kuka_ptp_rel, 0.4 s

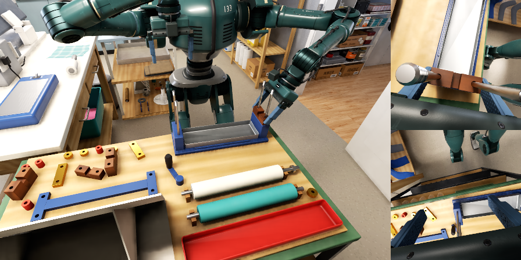R joints 106 52 -68 137 -57 105 -88, 254 -173 275, 0 0 -100, 0 100 0, 110. L joints 93 51 -102 112 106 -55 141, 416 104 107, -2 -50 -87, -100 5 0, 83. Torso joints 406. Base. Camera 934 -265 548, -73 18 -66, 25 97 -1

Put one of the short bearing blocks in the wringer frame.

R: PTP_REL {A1 -0.26, A2 2.03, A3 -0.67, A4 0.53, A5 -1.41, A6 -0.26, A7 3.51}
R: GRIP(70.0)
L: PTP_REL {A1 -0.06, A2 0.09, A3 -0.05, A4 0.16, A5 -0.23, A6 0.16, A7 0.07}
L: GRIP(94.4)
